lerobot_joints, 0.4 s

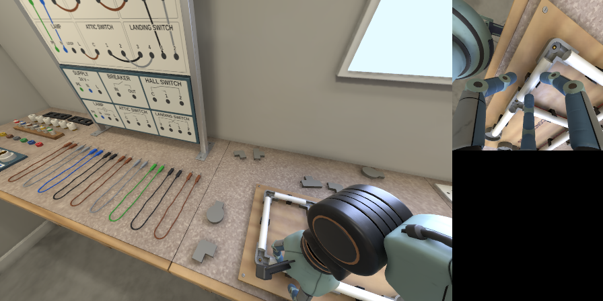R joints -30 -32 138 -8 62 42, 189 89 56, 1 0 -100, 99 -14 1, 42, tips 0 -28 147, 24 17 150, -24 17 150. Torso joints 79. Base. Camera 87 224 483, 75 12 -65, 16 -99 0
{"j1.pos": -30.5, "j2.pos": -31.6, "j3.pos": 137.8, "j4.pos": -8.1, "j5.pos": 62.2, "j6.pos": 41.5, "grip.pos": 30, "thumb_x.pos": 0.0, "thumb_y.pos": -28.0, "thumb_z.pos": 146.7, "index_x.pos": 24.3, "index_y.pos": 16.8, "index_z.pos": 149.6, "middle_x.pos": -24.3, "middle_y.pos": 17.3, "middle_z.pos": 149.5, "t1.pos": 78.9, "forward.pos": 0.0, "left.pos": 0.0, "turn_left.pos": 0.0}

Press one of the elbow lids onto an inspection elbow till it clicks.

{"j1.pos": -42.9, "j2.pos": -24.2, "j3.pos": 130.9, "j4.pos": -10.2, "j5.pos": 64.3, "j6.pos": 42.9, "grip.pos": 28, "thumb_x.pos": 0.0, "thumb_y.pos": -28.3, "thumb_z.pos": 146.6, "index_x.pos": 23.7, "index_y.pos": 13.7, "index_z.pos": 147.4, "middle_x.pos": -24.4, "middle_y.pos": 13.6, "middle_z.pos": 147.3, "t1.pos": 79.2, "forward.pos": 0.0, "left.pos": -0.1, "turn_left.pos": 0.0}
